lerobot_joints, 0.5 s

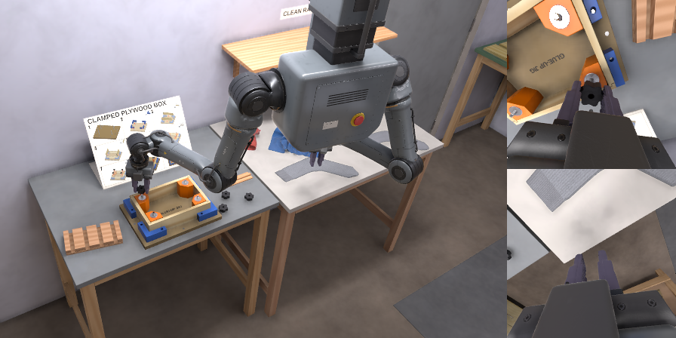R joints -32 12 -18 128 5 -94 30, 231 -180 167, 0 0 -100, -23 -97 0, 22. L joints 3 8 27 86 63 -96 64, 337 521 133, 0 0 -100, 44 90 0, 33. Torso joints 687. Base. Camera -1047 788 1420, 68 -36 -64, -41 -91 8
{"right_j1.pos": -31.6, "right_j2.pos": 12.2, "right_j3.pos": -18.2, "right_j4.pos": 127.9, "right_j5.pos": 5.1, "right_j6.pos": -94.0, "right_j7.pos": 29.8, "right_grip.pos": 24, "left_j1.pos": 3.2, "left_j2.pos": 8.3, "left_j3.pos": 27.0, "left_j4.pos": 86.4, "left_j5.pos": 62.7, "left_j6.pos": -96.5, "left_j7.pos": 63.9, "left_grip.pos": 35, "t1.pos": 686.9, "forward.pos": 0.0, "left.pos": 0.0, "turn_left.pos": 0.0}

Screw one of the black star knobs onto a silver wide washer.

{"right_j1.pos": -31.6, "right_j2.pos": 12.2, "right_j3.pos": -18.2, "right_j4.pos": 127.9, "right_j5.pos": 5.1, "right_j6.pos": -94.1, "right_j7.pos": 29.8, "right_grip.pos": 24, "left_j1.pos": 6.5, "left_j2.pos": 7.0, "left_j3.pos": 29.1, "left_j4.pos": 82.0, "left_j5.pos": 69.2, "left_j6.pos": -93.0, "left_j7.pos": 74.8, "left_grip.pos": 0, "t1.pos": 686.6, "forward.pos": 0.1, "left.pos": -0.2, "turn_left.pos": 0.0}
